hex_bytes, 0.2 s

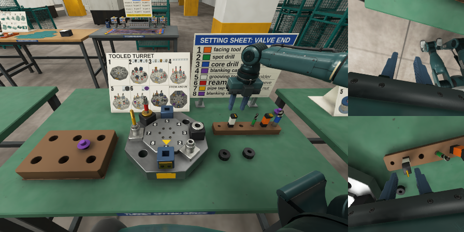R 255 364 489, -1 100 0, 100 1 1, 38. L -461 290 79, 0 100 0, 100 0 3, 36. Base. Head -22 40. Camera 505, 0 64 76, 100 0 0

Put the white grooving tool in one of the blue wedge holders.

800800833800800800A88800800800800800800AC4800800800800800
